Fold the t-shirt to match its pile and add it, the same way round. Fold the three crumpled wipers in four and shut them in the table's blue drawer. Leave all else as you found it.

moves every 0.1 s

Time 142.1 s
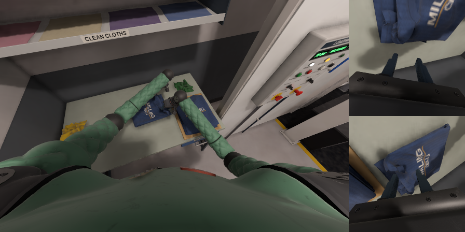C558 R482689384446583516418453467044e588674279 L460689435447584513418453467044e414646325 E500558

R467504487502500490500 L468505485503499490500
R466505486503499489500 L466505484503499490500
R464505486503499488500 L464506483503500489500e465508475
R463506485502500488500 L464505483503500488500
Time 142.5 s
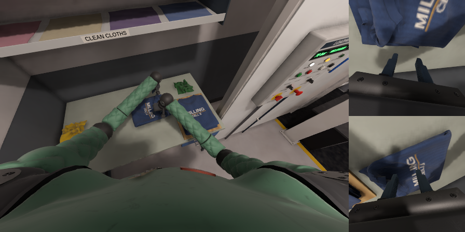C558 R466692378462590519412470465044e578674283 L445692428462591517412470465044e400650313 E500558

R462505485502500489500 L463506483503499488500
R462506485503499489500 L463506483503499489500
R462505485503499488500 L463506482503500489500
R464505485503500488500 L465505482503500489500
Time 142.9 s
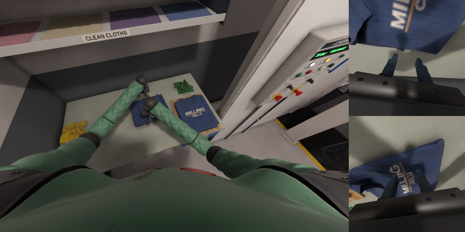C558 R452695373475594522408484463044e565673288 L431695422475595521408484463044e386653299 E500558

R465505485502500489500 L466505483503499489500
R466505486502499489500 L466505484503499489500
R469504488502499490500 L469504485502500490500e476498475
R470504488502499491500 L471505486502500491500e478496477
